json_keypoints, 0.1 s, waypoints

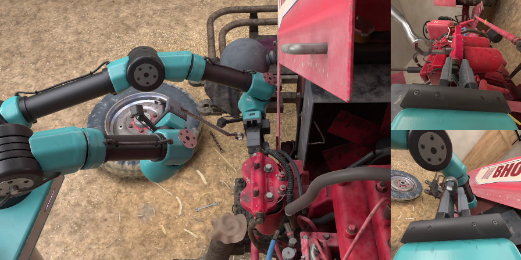R 549 256 1094, -8 100 -2, 64 7 76, 12. L 764 303 896, 9 -100 0, 14 2 -99, 18. Camera 836 -598 1972, -18 65 -74, 98 17 -9
{"right": {"points": [558.9, 135.9, 1096.2, 538.7, 254.5, 1082.2, 559.3, 256.6, 1106.6]}, "left": {"points": [752.6, 422.5, 896.4, 766.7, 303.4, 877.4, 761.4, 302.8, 915.0]}}

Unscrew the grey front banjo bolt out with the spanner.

{"right": {"points": [559.6, 135.6, 1097.3, 542.6, 254.5, 1087.6, 555.7, 255.9, 1102.9]}, "left": {"points": [755.3, 420.3, 904.7, 760.9, 300.4, 895.4, 770.1, 301.1, 913.2]}}
